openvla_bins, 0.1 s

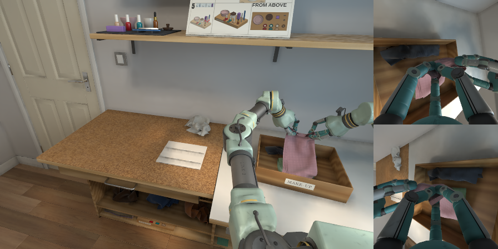R 578 43 944, -38 36 85, 46 87 -16, 0, tips 0 -8 147, 7 1 149, -8 5 149. L 501 28 970, 67 53 51, 72 -64 -28, 0, tips 0 5 148, 7 -3 149, -9 -8 149. Base. Camera 666, 1 -88 -47

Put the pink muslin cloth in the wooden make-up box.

130 130 136 130 128 127 14 128 128 128 128 128 128 128 128 128 130 130 135 129 128 126 12 128 128 128 128 128 128 128 128 128 128 128 128
